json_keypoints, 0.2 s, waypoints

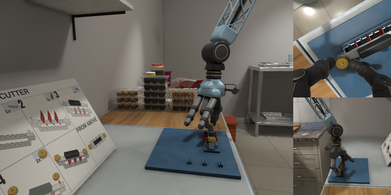R 619 -236 70, 6 3 -100, 81 58 7, 26, tips 0 -26 176, 30 125 157, 0 23 178, -30 122 160. Camera 1005 537 334, -16 -97 -19, -99 17 -2
{"arm": {"points": [611.9, -239.7, 189.4, 600.4, -249.1, 68.1, 637.6, -222.2, 71.3], "thumb": [0.0, -26.5, 175.5], "index": [30.3, 124.8, 157.0], "middle": [0.0, 22.9, 177.7], "ring": [-30.3, 121.8, 159.7]}}

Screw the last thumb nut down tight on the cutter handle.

{"arm": {"points": [611.8, -239.4, 190.3, 601.2, -247.3, 69.1, 637.0, -224.2, 72.0], "thumb": [0.0, -25.5, 175.5], "index": [30.3, 124.3, 157.2], "middle": [0.0, 19.9, 177.7], "ring": [-30.3, 125.3, 156.2]}}
